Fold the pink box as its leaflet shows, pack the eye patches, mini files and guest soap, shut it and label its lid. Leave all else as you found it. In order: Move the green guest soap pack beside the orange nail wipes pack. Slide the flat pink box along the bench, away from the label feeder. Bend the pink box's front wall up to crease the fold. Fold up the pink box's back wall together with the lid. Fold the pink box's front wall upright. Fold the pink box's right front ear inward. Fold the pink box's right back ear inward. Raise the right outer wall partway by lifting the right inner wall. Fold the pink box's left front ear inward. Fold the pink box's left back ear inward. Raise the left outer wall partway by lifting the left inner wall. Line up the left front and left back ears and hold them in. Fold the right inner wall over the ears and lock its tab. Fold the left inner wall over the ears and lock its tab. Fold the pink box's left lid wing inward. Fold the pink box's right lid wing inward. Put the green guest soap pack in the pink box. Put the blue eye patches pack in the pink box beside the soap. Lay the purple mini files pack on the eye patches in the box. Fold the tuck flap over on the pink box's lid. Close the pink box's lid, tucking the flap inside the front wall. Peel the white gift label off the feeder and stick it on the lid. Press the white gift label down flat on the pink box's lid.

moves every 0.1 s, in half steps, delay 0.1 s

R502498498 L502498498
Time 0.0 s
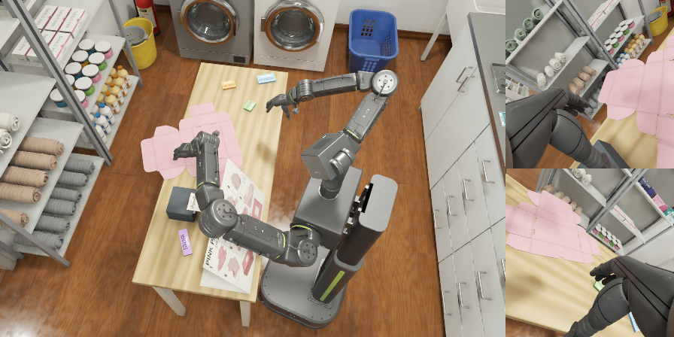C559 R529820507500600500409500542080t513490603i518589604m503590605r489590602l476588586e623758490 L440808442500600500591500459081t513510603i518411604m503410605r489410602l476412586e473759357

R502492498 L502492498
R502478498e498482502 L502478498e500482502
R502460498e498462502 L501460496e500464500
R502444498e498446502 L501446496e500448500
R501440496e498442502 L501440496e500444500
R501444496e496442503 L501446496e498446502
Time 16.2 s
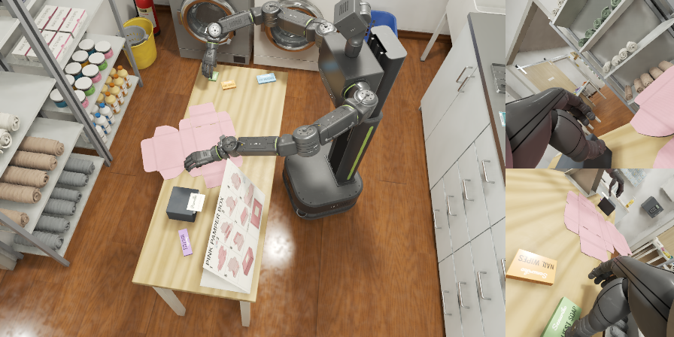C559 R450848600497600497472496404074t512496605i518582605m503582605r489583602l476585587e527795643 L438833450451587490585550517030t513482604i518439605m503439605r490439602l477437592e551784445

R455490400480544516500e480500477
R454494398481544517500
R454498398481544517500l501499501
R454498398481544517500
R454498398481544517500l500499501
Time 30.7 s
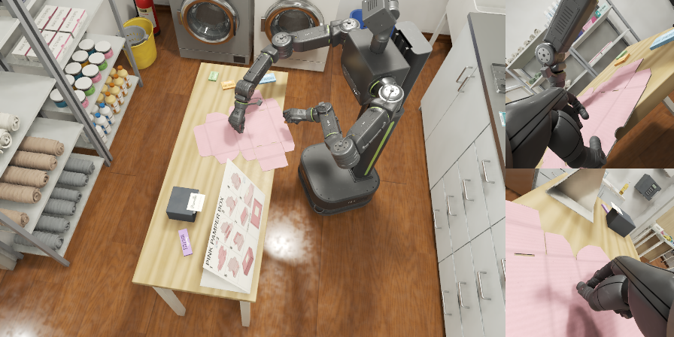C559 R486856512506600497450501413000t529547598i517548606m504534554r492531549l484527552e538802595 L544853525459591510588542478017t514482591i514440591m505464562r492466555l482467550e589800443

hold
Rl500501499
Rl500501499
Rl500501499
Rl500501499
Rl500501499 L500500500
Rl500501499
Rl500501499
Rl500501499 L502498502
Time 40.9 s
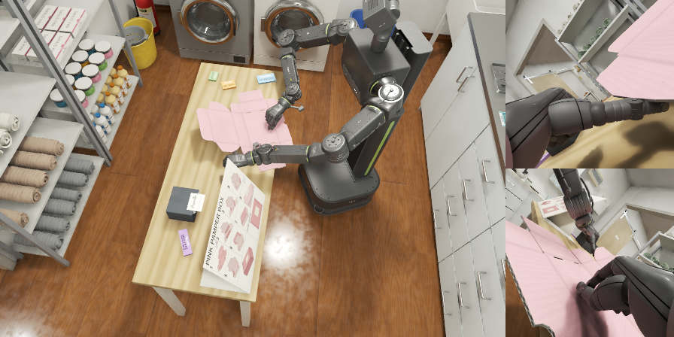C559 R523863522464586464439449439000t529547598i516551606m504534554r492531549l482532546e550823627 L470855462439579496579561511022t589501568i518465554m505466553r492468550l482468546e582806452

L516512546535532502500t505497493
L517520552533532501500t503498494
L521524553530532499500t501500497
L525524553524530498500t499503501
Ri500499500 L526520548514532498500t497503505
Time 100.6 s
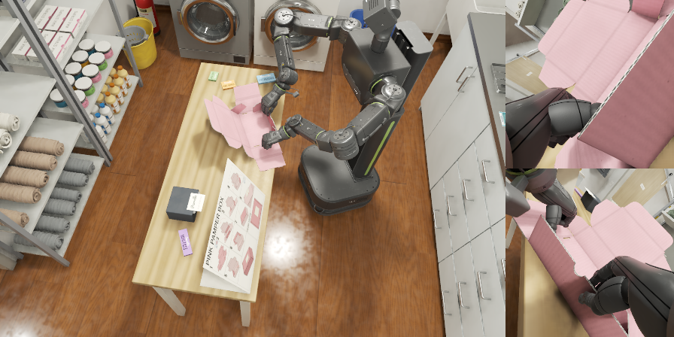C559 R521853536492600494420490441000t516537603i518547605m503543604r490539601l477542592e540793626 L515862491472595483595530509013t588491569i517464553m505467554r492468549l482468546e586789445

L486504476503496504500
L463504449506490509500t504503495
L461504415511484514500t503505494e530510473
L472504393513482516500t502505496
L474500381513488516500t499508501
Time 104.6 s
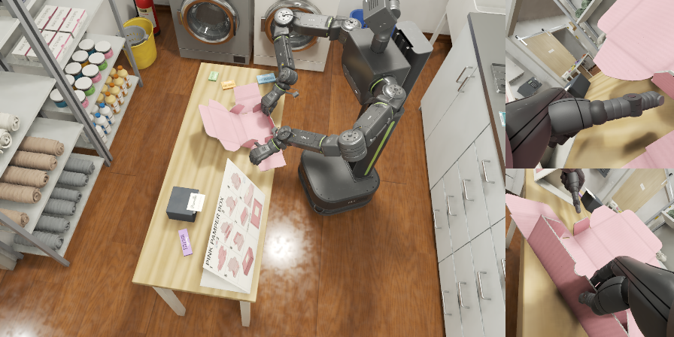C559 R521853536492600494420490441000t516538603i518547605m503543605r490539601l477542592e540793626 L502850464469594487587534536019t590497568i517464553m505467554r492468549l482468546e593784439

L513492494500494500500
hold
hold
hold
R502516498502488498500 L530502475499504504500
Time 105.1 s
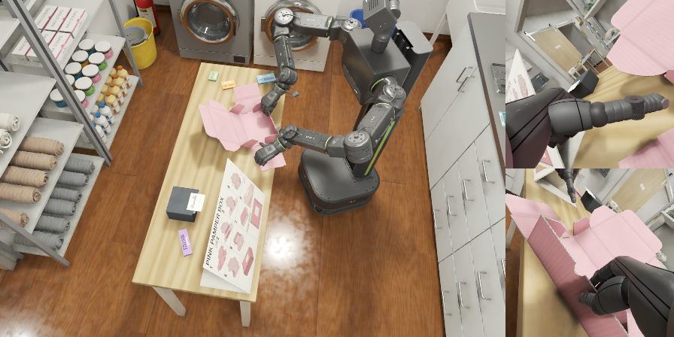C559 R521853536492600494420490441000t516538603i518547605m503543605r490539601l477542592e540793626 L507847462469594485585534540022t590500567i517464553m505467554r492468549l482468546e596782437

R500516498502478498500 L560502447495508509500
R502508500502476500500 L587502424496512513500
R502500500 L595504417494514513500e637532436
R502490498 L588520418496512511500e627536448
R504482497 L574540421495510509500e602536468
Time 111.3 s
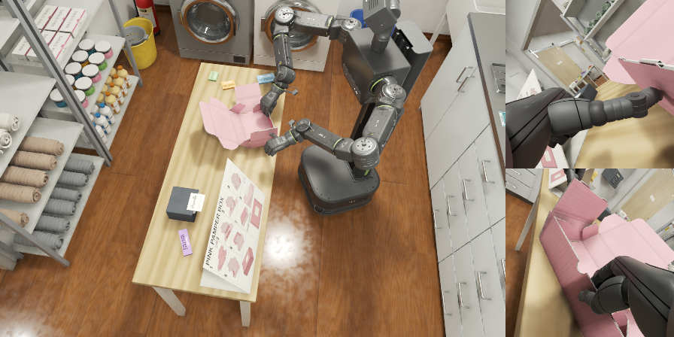C559 R521854536492599493427490432000t518540602i518549606m504542604r490536600l477542592e541792628 L517842468459590485585544530017t591495564i517464553m505467554r492468549l482468546e603786432

L536474380t496503505e605490462
L526478416t492504509
L515486455t492504509
L505494483t493503507
hold
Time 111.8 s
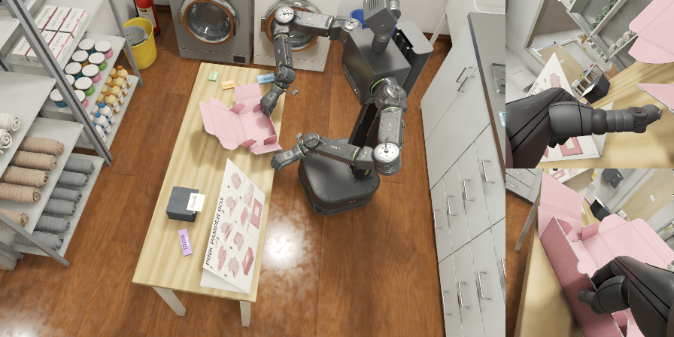C559 R521854536492599493427490432000t518540602i518549606m504542604r490536600l477542592e541792628 L522839450459590485585544530023t581501576i517464553m505467554r492468549l482468546e621784425

hold
hold
Lt500500501
hold
hold
L500502500
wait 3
Lt496499505
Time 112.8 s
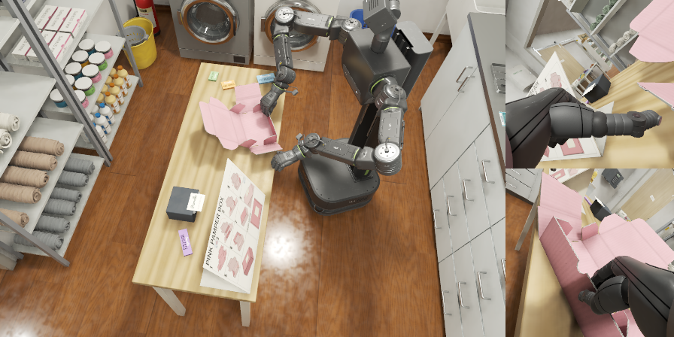C559 R521854536493599493427490432000t518540602i518549606m504542604r490536600l477542592e541792628 L522839449459590485585544531024t579502579i517464553m505467554r492468549l482468546e621784425

Lt506472493
Lt503459495
Lt501463494
Lt500477493
Lt503487490
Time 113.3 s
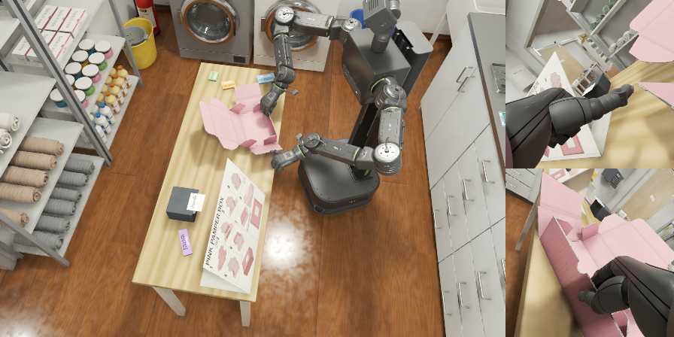C559 R521854536493599493427490432000t518540602i518549606m504542604r490536600l477542592e541792628 L522839449459590485585544531000t582463574i517464553m505467554r492468549l482468546e621784425

Lt504492489
Lt504493487
Lt504493487
hold
hold
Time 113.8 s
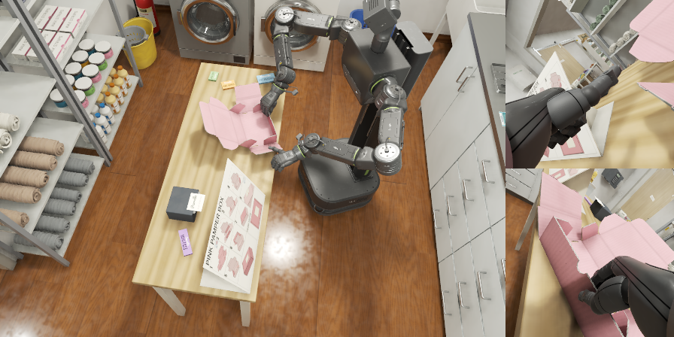C559 R521854536493599493427490432000t518540602i518549606m504542604r490536600l477542592e541792628 L522839449459590485585544531000t589449555i517464553m505467554r492468549l482468545e621784425

hold
L487500541503508491500
R504514501 L476502583503516483500
L465502617506522475500e412468533
L462504632505524471500e400462543
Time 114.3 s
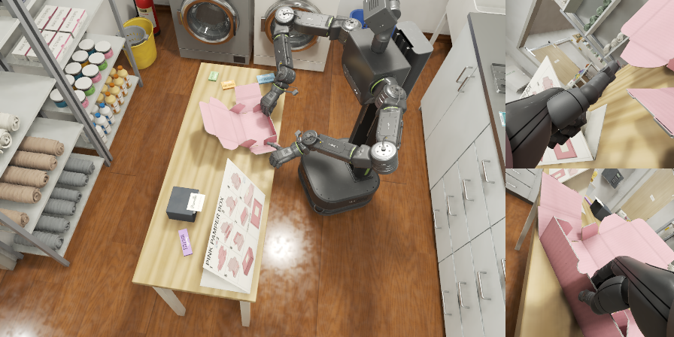C559 R521854536492599493427490432000t518540602i518549606m504542604r490536600l477542592e541792628 L520839456463592488588539527000t589447552i517464553m505467554r492468549l482468545e618784426

R504514501 L462502634507524470500e396460554
R506514501 L462504634507526470500e397462562
L460504633507526470500
R506514501 L452510626506524473500
R506514501 L431526595505516481500
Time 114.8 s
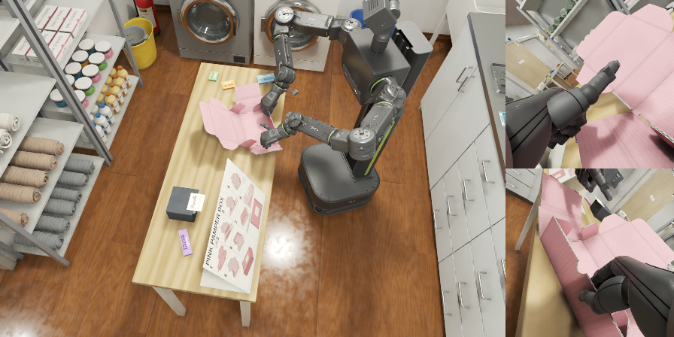C559 R521854536492599493427490432000t518540602i518549606m504542604r490536600l477542592e541792628 L513841483481598497597519513000t589447552i517464553m505467554r492468549l482468545e598776436

L415544559502510489500
L429552526
L459550509
L490542502e484526513
L510536500e494520503
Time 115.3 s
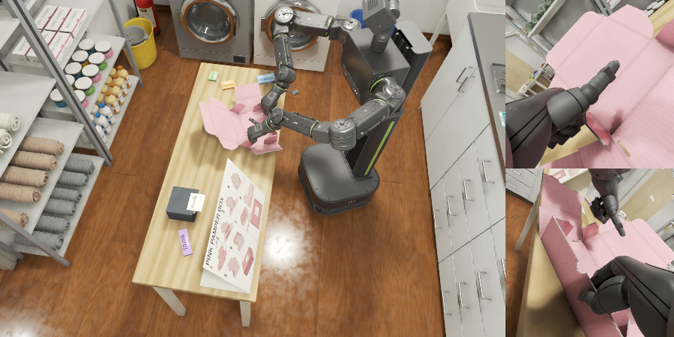C559 R521854536492599493427490432000t518540602i518549606m504542604r490536600l477542592e541792628 L501849493488599499599512507000t589447552i517464553m505467554r492468549l482468545e583779449

L523526504e505512493
L532520507e507512491
L538516508e510506488
L540516511i501501500m500499499
L540518511
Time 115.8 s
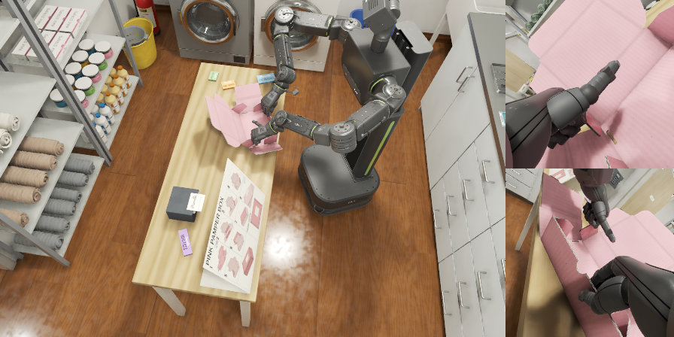C559 R521854536492599493427490432000t518539602i518549606m504542604r490536600l477542592e541792628 L506853494487599499599513507000t589447552i517464553m505466554r492468549l482468545e584782448

L536520510i501501501
L530520509
L522520508
L515518506i499499499m499501501
L509518503
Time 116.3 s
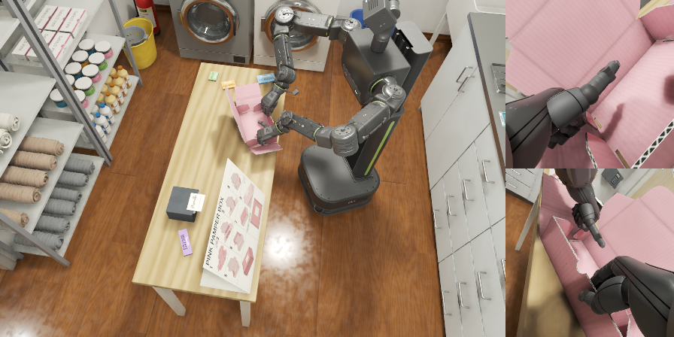C559 R521854536492599493427490432000t518539602i518549606m504542604r490536600l477542592e541792628 L512857496487599499599513507000t589447552i518465554m505466553r492468549l482468545e585784446

L506518501i498498498m499502502
L504518499m500501502
L502514500m501500501
Li501501501m502499500
Li502503503m502497499
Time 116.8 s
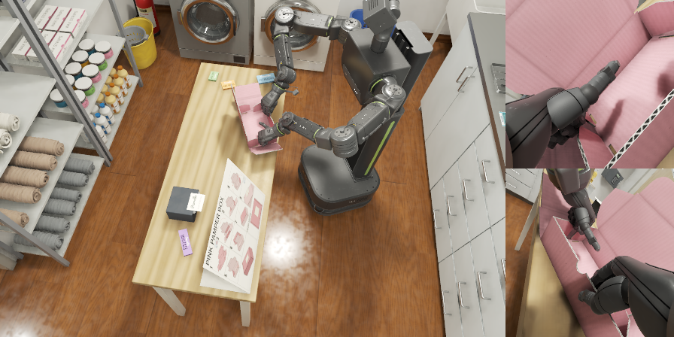C559 R521854536492599493427490432000t518540602i518549606m504543604r490536600l477542592e541792628 L513859497487599499599513507000t589447552i516463552m504467554r492468549l482468545e585786446

Li503504504m501497499
Li503504505m500497499
Li502504504m499499500
R500500500500500500500 Li499502502m498501501
Li497499498m497504503
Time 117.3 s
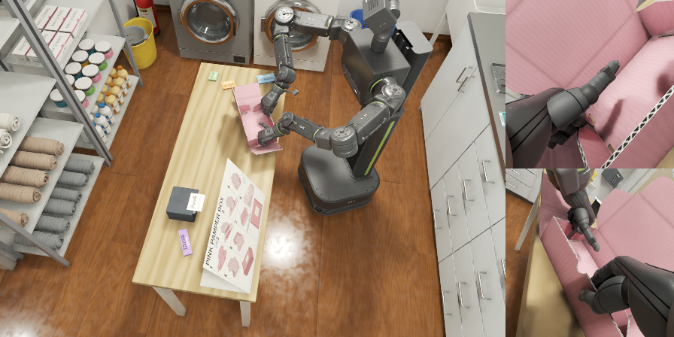C559 R521854536492599493427490432000t518540602i518549606m504543604r490536600l477542592e541792628 L513860497487599499599513507000t589447552i520468557m505464552r492468549l482468545e585786446

Li496496496m497505503
Li497495496m498505503
Li498495497m500503503
R502500500500500500500 Li500496498m503501501
Li502499500m505497498
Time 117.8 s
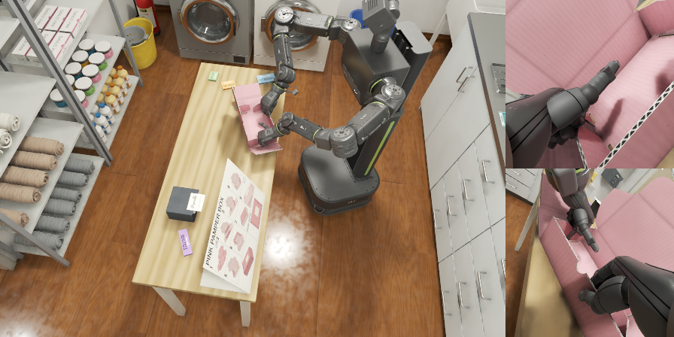C559 R521853536492599493427489432000t518540602i518549606m504543604r490536600l477542592e541792628 L513860497487599499599513507000t589447552i515462551m503470556r492468549l482468545e585786446

Li503503503m505495498
Li503504504m503494498
Rt501532478i499478489m500491495r500499499 Li503504504m499495498
Rt500512494i499492497m500497498r500499500 Li502505503m496496498
Rt500499500i501500500m500501500r500501500l500501500 Li500505502m496500499
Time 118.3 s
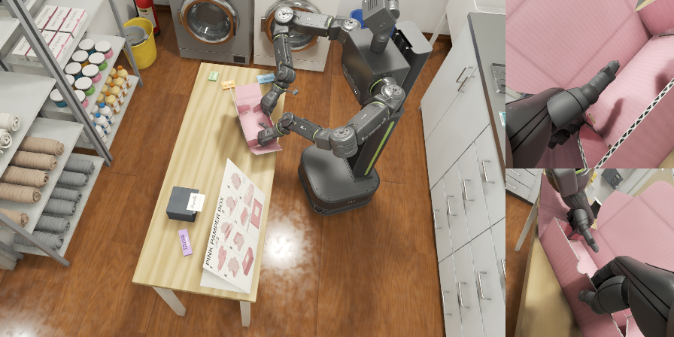C559 R521853536492599493427489432000t518540602i517549606m504543604r490537600l477542592e541792628 L513860497487599499599513507000t589447552i520465555m507462552r492468549l482468545e585786446

Rt500499500i501501500r500501500l500502500 Li497503500m496505502
Rt500499500i501501500m500501500r500502500l500503500 Li496500497m495506502
Rt500499500i500502500m500502500r500503500l500503500 Li496496495m496505502
Rt499493500i500505500m500506500r500508500l500507500 Li497495497m499505503
Rt496485500i500510499m500512500r500515501l500515500 Li499495498m503504503
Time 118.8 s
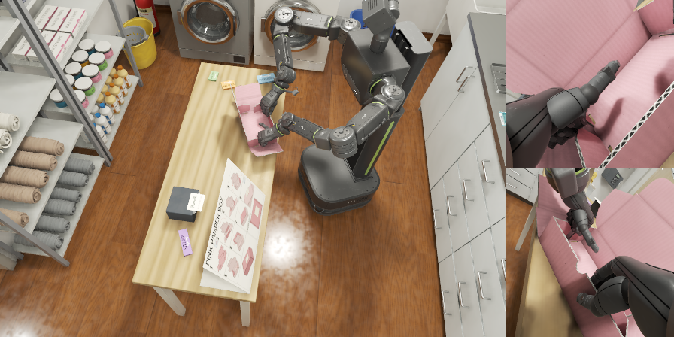C559 R521853536492599493427489432001t519536603i518552606m504546604r490540600l477545592e541792628 L513860497487599499599513507000t589447552i515465552m501468554r491468549l482468545e585786446

Rt495485501i500506500m499510501 Lm505500501
Rt496491501i500502500m499507501r500511501 Lm505495499
Rr500507501 L502502500m504493499
Lm502493499
Rt499500500 Lm499494499
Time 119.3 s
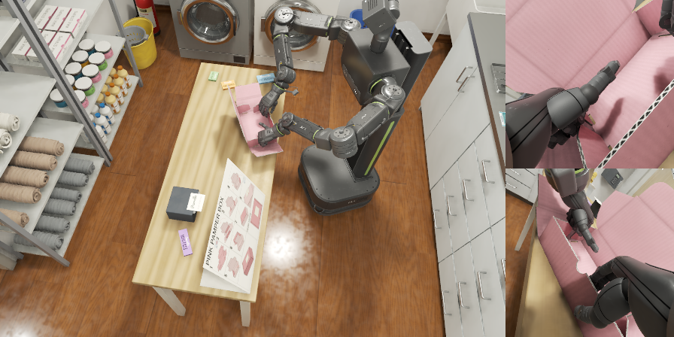C559 R521853536492599493427489432024t514521604i518559606m503557605r490557602l477559592e541792628 L513860497487599499599513507000t589447552i515460551m507466555r492468549l482468545e585786446

Ri500499500 Lm497496498
Lm496499497
Lm498503499
Lm500504501
R502494500500502500500t500497501i500503500m500503500r500503500l500503500 Lm501504501
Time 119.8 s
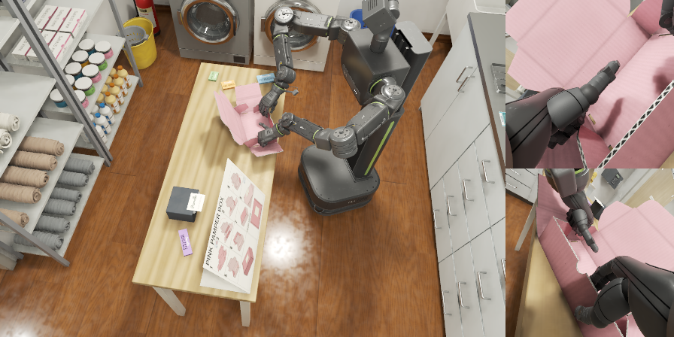C559 R521853536492599493427489432024t513521604i518558606m503557605r490558602l477559592e541792628 L513860496487599499599513507000t589447552i515461551m504463553r492468549l482468545e585786446

R504470499500516500500t500492501i500509500m500509500r500509500l500509500
R504444499500528500500t500488500i500512500m500513500r500512500l500513500 L502500500500500500500
R496418513503526506500
R485406529508514509500m500505500
R474422549512492512500e519444541
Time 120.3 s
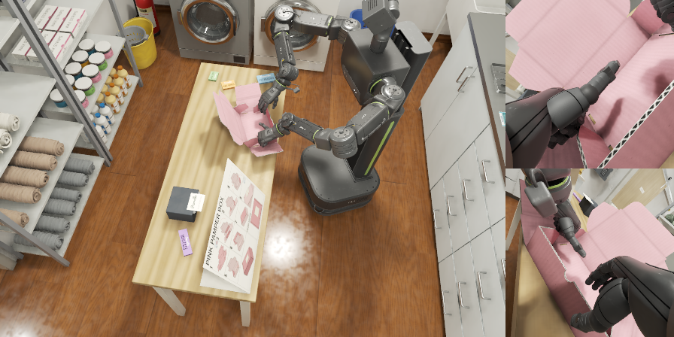C559 R521845537490599494420489441048t513509605i518569606m503570605r490570602l476573592e541789627 L513860496488599499599512507000t589447552i515461551m504466554r492468549l482468545e585786446

R470442560514474512500
R467462567516462511500
R465470569518456511500
R465474569518456511500
R465476569516454511500
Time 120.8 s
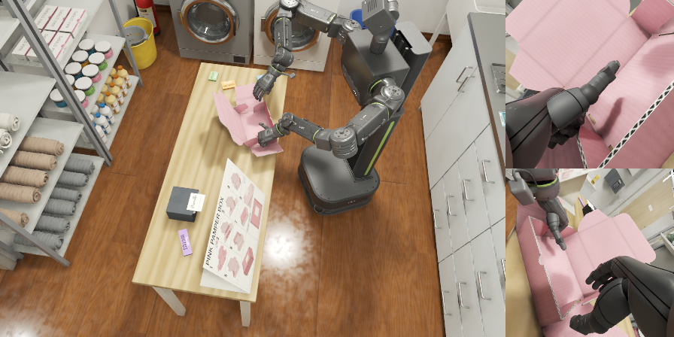C559 R514835549483598502434490426049t513508604i518570606m503571605r490571602l477573592e546781638 L513860496488599499599512507000t589447552i515461551m504466554r492468549l482468545e586787445

R465480569516454513500e538480554
R463484569515454514500
R461492571513454516500
R460498574511456518500
R460506574510456521500
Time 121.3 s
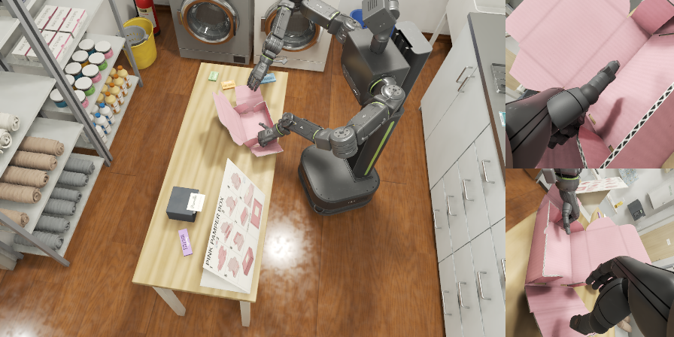C559 R506832562473596505461494408049t513508604i518570606m503571605r490571602l477573592e553778649 L513860496488599499599512507000t589447552i515461551m504466554r492468549l482468545e585787446

R458510576508456521500 Lm500499500
R458512576508454521500
R456514576506454521500
R456514576506454523500
R456514576506454523500
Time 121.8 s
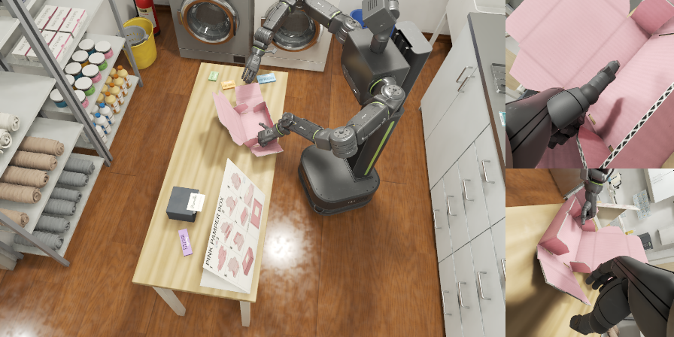C559 R497834577459591499491495401049t513508604i518570606m503571605r490571602l477573592e560781657 L513860496488599499599512507000t589447552i515461551m504466554r492468549l482468545e585787446

R456512576506454523500
R459512572506456521500 Lm500501500
R470508552505468517500
R485504529
hold
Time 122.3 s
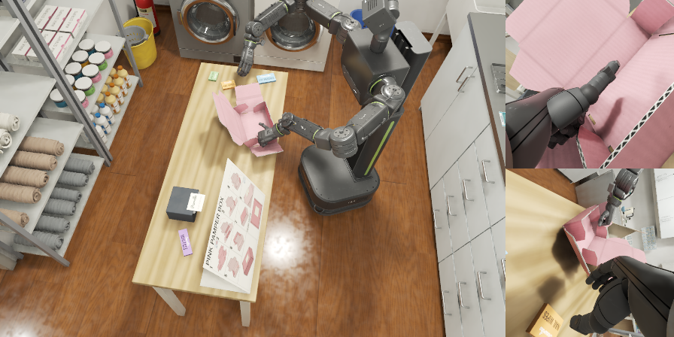C559 R488836591449585489519499402049t513508604i518570606m503571605r490571602l477573592e563787660 L513860497488599499599512507000t589447552i515461551m504466554r492468549l482468545e585787446

hold
Lm501499500
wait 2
Lm500500501
R504498497
R503498495 Lm499500501
hold
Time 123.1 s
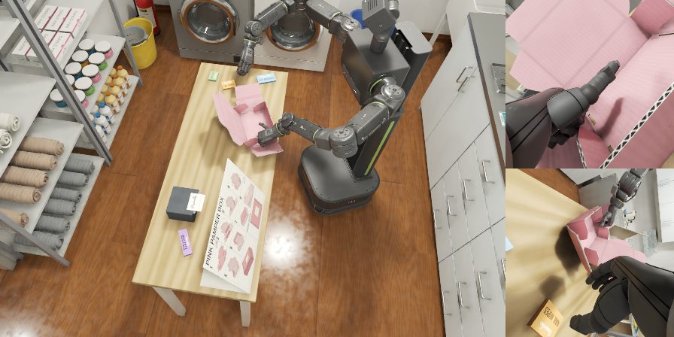C559 R488836591448585489521500402049t513508604i518570606m503571605r490571602l477573592e564787661 L513860497488599499599512507000t589447552i515461551m505466554r492468549l482468545e585787446

Lm499500500
hold
Lm500501499
Lm501501499
hold
R510496486499508496500t500507500i500495500m500494500r500495500l500496500e497490496 Lm501499500
R524490463498520490500t500513500i500490500m500489500r500489500l500490500e495480495
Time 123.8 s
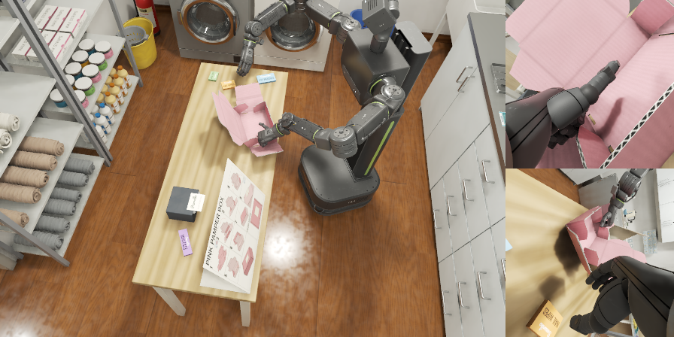C559 R488836591448585489521500402049t513508604i518570606m503571605r490571602l477573592e563787660 L513860497488599499599512507000t589447552i515461551m504467553r492468549l482468545e585787446

R538486439495534485500t500513500i500489500m500488500r500488500l500490499e488472488 Lm501498501
R546484425495540481500t500502500i500496500m500497500r500493500l500493499 Lm500499501
R549482419492544479500t501513497i500491498m500496499r500494500l500493500
R549482419492544479500t500501500i500496500m500497500r500498500l500498500
R549482419492546479500t500502500i500496500m500495500r500497500l500497500 Lm499501500
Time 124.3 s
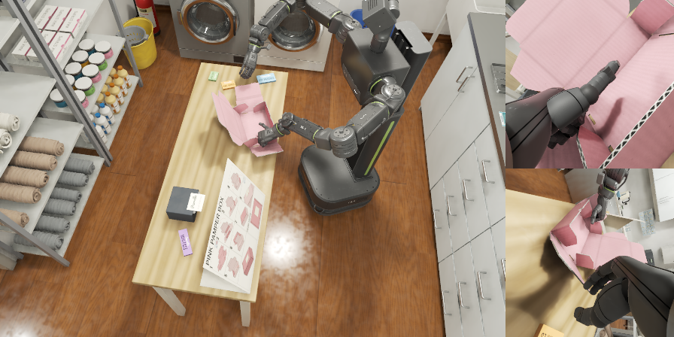C559 R494835581455589497500497400025t513521604i518558605m503560605r490558602l477560592e562783659 L513860497488599499599512507000t589447552i515461551m505465554r492468549l482468545e585786446

R551482418492546479500t501511497i499493498m500496499 Lm499502500
R549484417492546479500t503531487i499483494m500491497
R549486417492546479500t500501500i500499500m500499500e459474448 Lm500502499
R547492417490546479500t499487504i501508502m500502501e458478446 Lm501501499
R547500417487546482500 Lm501499499
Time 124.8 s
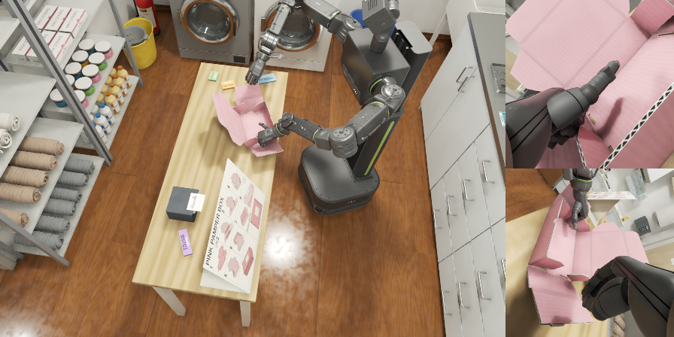C559 R504832565469595505469495405000t514539600i517548603m503551604r490555602l476557592e555777651 L513860496488599499599512507000t589447552i515461551m504467554r492468549l482468545e585786446

R545508417485546482500i500504501 Lm502497499
R545514417481546483500 Lm501496500
R543518418481546483500
R543522418479544483500 Lm500498502
R543524418479544485500e459524424 Lm499500503
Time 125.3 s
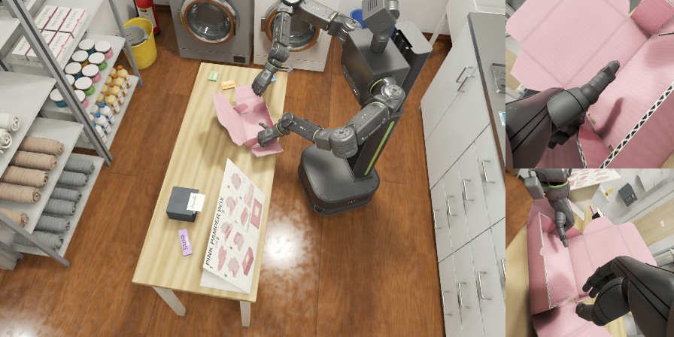C559 R513834549482598503441492420018t513524604i518555605m503554605r490555602l476557592e547777639 L513860496488599499599512507000t589447552i515461551m505464553r492468549l482468545e585786446

R543524418479544485500e462524419 Li499501500m498502503
R537534431484538487500 Lm498504502
R525554455 Lm498505500
R515572479 Lm500505498
R507584495 Lm502502495
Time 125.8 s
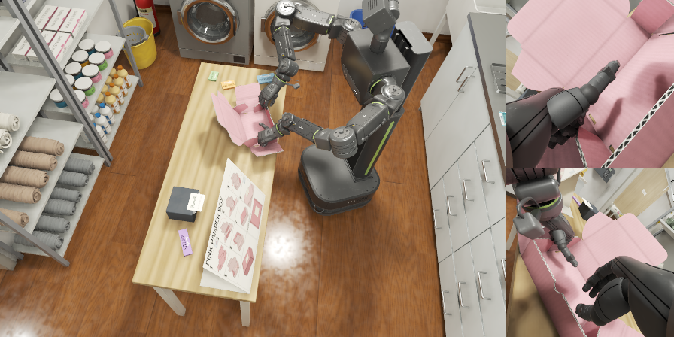C559 R520840534492600495421490440018t513524604i518555605m503555605r490555602l476557592e540782625 L513860496488599499599512507000t589447552i514462551m503468556r492468549l482468545e585786446

R504574501 Lm504498495
R502548502 Lm504495497
Re499512494 Lm503493500
Lm500492503
Lm498492504
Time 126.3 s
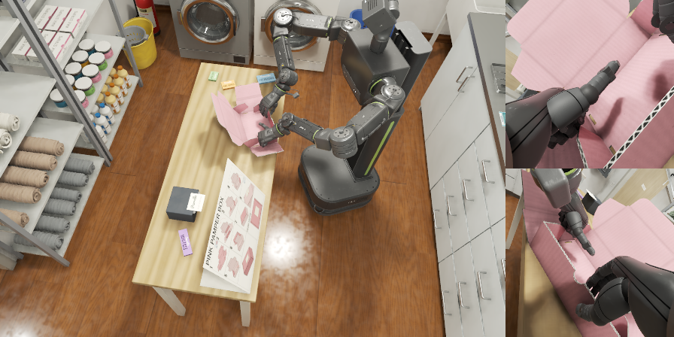C559 R521852533492600494420491441018t513524604i518555605m503555605r490555602l476557592e539790623 L513860496488599499599512507000t589447552i515460551m507467551r492468549l482468545e585786446

Lm498499503
Lm499504501
Lm500505499
Lm500503499
R502500502 Lm500502499
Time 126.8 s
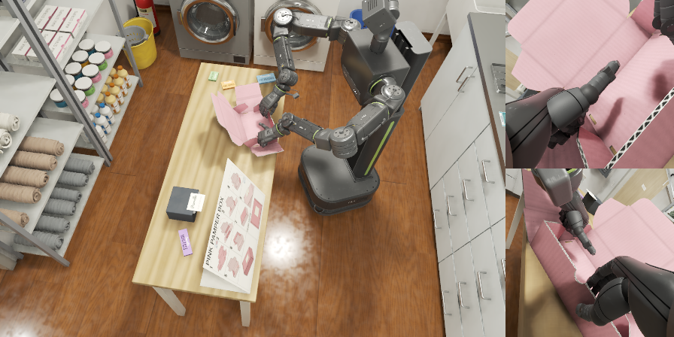C559 R521853533492600495420490441018t513524604i518555605m503555605r490555602l476557592e539790623 L513860496488599499599512507000t589447552i514462551m505464555r492468549l482468545e585786446

hold
Lm500501499
hold
R502498502 Lm500501499
Lm501501499
hold
Rt500502500i500497500m500498500r500497500l500497500 Lm501500499
Rt500504500i500495500m500496500r500495500l500495500 Lm500499500
Rt500504500i500495500m500496500r500495500l500495500 Lm500498500
